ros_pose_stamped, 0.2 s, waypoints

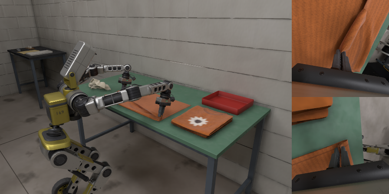R 515 -344 833, -33 -6 -94, -93 -17 34, 7. L 514 181 849, -30 -6 -95, -94 -17 31, 3. Base. Camera -318 -1442 1506, 51 78 -36, 83 -56 -2
right_pose: {position: {x: 0.5147, y: -0.3442, z: 0.8328}, orientation: {x: 0.756, y: -0.631, z: -0.110, w: 0.132}}
right_gripper: {position: 0.0066}
left_pose: {position: {x: 0.5136, y: 0.1812, z: 0.8489}, orientation: {x: 0.759, y: -0.633, z: -0.098, w: 0.119}}
left_gripper: {position: 0.0032}
base: {forward: 0.0000, left: 0.0000, turn_left: 0.000}

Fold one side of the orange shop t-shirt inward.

right_pose: {position: {x: 0.5159, y: -0.3440, z: 0.8322}, orientation: {x: 0.756, y: -0.631, z: -0.109, w: 0.132}}
right_gripper: {position: 0.0076}
left_pose: {position: {x: 0.5197, y: 0.1824, z: 0.8418}, orientation: {x: 0.758, y: -0.633, z: -0.100, w: 0.121}}
left_gripper: {position: 0.0009}
